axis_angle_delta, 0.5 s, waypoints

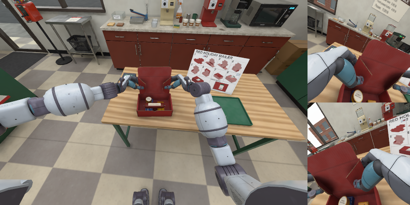R 720 -98 180, 21 79 -58, 97 -25 0, 31, tips 21 30 153, 30 80 155, 6 83 155. L 714 93 179, 21 -79 -57, -96 -26 1, 29, tips 21 -34 153, 30 -82 154, 6 -85 154. Base. Head 0 52. Camera 137 0 715, 62 0 -79, 0 -100 0

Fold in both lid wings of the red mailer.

right position: 0.0 0.0 0.1; rotation: -0.03 -0.13 -0.99 0.8; gripper: 0.9; thumb: 0.2 2.0 -0.5; index: -0.1 -1.5 -0.5; middle: 0.0 -0.7 -0.3
left position: -0.1 -0.1 0.1; rotation: -0.01 -0.09 1.00 0.3; gripper: 0.6; thumb: 0.1 -0.8 -0.1; index: 0.0 0.7 -0.1; middle: 0.0 0.4 -0.1
base: 0.0 0.0 -0.1
head: 0.2 -0.1
